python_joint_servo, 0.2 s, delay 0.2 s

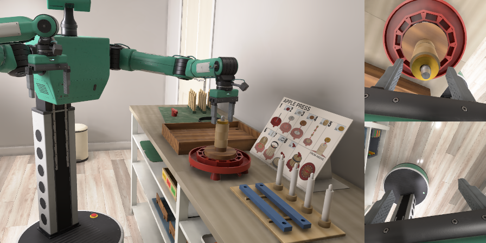R joints 119 67 -100 120 -72 98 -127, 463 -329 321, 0 0 -100, 0 -100 0, 110. L joints 86 20 -74 50 -103 97 13, 793 204 206, 2 -1 -100, -26 -97 1, 74. Torso joints 689. Base. Camera 1496 -883 530, -62 74 -26, 76 65 5
right.servo_j([2.077, 1.167, -1.751, 2.095, -1.258, 1.718, -2.208])
right.gripper.move(0.110)
left.servo_j([1.497, 0.342, -1.286, 0.866, -1.793, 1.695, 0.233])
left.gripper.move(0.074)
torso.move(0.689)
base.move(0.000, 0.000, 0.000)

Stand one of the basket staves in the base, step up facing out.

left.servo_j([1.519, 0.339, -1.282, 0.861, -1.785, 1.718, 0.231])
left.gripper.move(0.040)
